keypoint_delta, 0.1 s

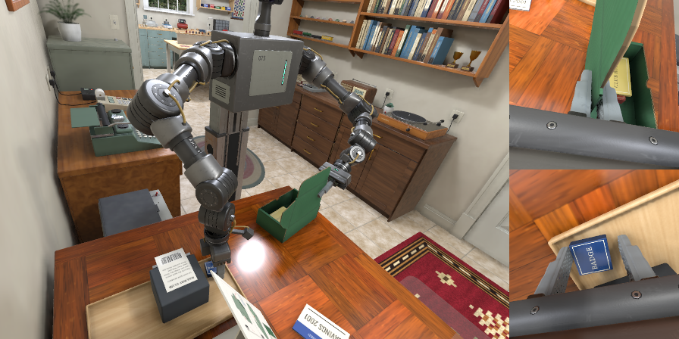R -29 643 492, 5 100 2, 36 0 -93, 58. L 301 523 748, -64 50 -58, -67 0 74, 8. Base. Camera 668, 7 52 85, 99 -13 0

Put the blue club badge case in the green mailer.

R500504498 L500500500503500496497500503 B500500500
